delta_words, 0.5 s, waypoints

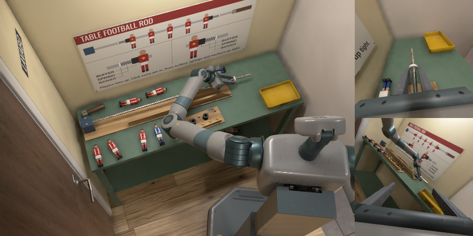R 592 1678 773, -73 12 67, 55 -48 68, 128. L 298 1726 1151, 77 59 27, 33 0 -94, 29. Base. Camera 1791, -1 89 46, 100 1 0

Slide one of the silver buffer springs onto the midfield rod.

R right 0 L left 4 up 26 near 6 tipnear 1 tipleft 3 open 11 B500500500
